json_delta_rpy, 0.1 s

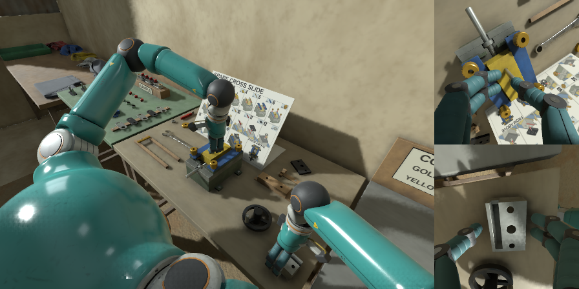R 360 -280 872, 0 0 -100, -99 12 0, 70, tips 0 -45 145, 12 43 147, -12 43 147. L 453 81 1000, 17 29 -94, 48 81 34, 15, tips 0 16 145, 12 -16 147, -12 -16 147. Base. Camera 27 -335 1453, 58 54 -61, 69 -72 2

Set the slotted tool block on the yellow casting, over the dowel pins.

{"right": {"grip": 0.46, "thumb": {"thumb_x": 0.0, "thumb_y": 8.0, "thumb_z": 0.0}, "index": {"index_x": 0.0, "index_y": -8.0, "index_z": 0.0}, "middle": {"middle_x": 0.0, "middle_y": -8.6, "middle_z": 0.1}}}
